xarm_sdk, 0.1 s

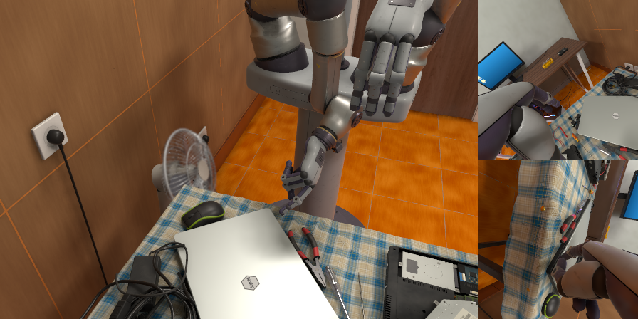R 385 4 53, 36 -77 -52, 84 51 -18, 0, tips 36 86 104, 29 124 132, 6 28 83, -11 24 77. L 503 202 427, 0 0 -100, -100 -4 0, 106, tips 17 12 136, 28 -115 137, 5 -116 138, -18 -116 134. Camera 1082 288 703, -70 -39 -60, -48 88 -2
right.set_servo_cartesian([385.4, 4.5, 53.2, -161.4, 56.6, 137.0])
right.set_gripper_position(0)
right.move_thumb(35.9, 86.0, 104.1)
right.move_index(29.4, 124.2, 132.4)
right.move_middle(5.5, 27.8, 83.2)
right.move_ring(-10.6, 24.4, 77.0)
left.set_servo_cartesian([502.9, 202.1, 427.1, 180.0, 0.0, -87.5])
left.set_gripper_position(850)
left.move_thumb(16.5, 12.1, 135.8)
left.move_index(28.4, -114.9, 137.3)
left.move_middle(5.5, -115.6, 137.8)
left.move_ring(-17.6, -116.1, 133.8)

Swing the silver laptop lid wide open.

right.set_servo_cartesian([386.7, 4.1, 50.2, -161.4, 56.5, 137.0])
right.move_thumb(36.4, 86.5, 104.4)
right.move_index(29.1, 123.7, 132.3)
right.move_middle(5.5, 27.2, 83.7)
right.move_ring(-10.5, 24.1, 77.3)
left.set_servo_cartesian([503.0, 202.0, 427.1, 180.0, 0.0, -87.5])
